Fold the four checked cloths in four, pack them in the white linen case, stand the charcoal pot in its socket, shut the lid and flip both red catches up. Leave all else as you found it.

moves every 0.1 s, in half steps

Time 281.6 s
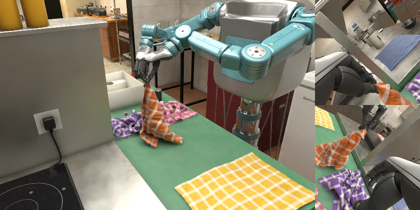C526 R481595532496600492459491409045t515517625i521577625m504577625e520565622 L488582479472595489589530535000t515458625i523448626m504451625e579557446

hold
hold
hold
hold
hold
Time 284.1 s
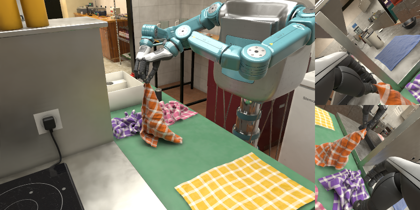C526 R481595532496600492459491409045t515517625i521577625m504577625e520565622 L488582479472595489589530535000t515458625i523448626m504451625e579557446

hold
hold
hold
hold
R494512489495506491500t500496500i500504500m500504500
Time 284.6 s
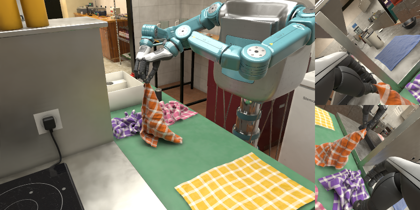C526 R481595532497600492459491409046t515517625i521577625m504577625e520565622 L488582479472595489589530535000t515458625i523448626m504451625e579557446

R487524480491510482500t500490500i500509500m500510500
R482528474489514476500t500489500i500510500m500511500
R483528472487514477500
R486526473488514479500
R487528474488516479500
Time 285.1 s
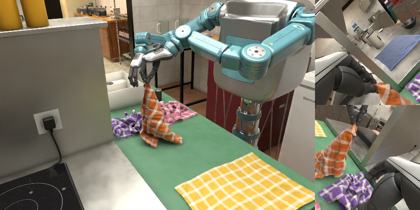C526 R478602525516597481446492416068t515505625i521588625m504588625e520571615 L488582479472595489589530535000t515458625i523448626m504451625e579557446

R489526473488516479500
R492528473488514479500
R492526473488514479500
R492526473488516479500
R495526474488516479500
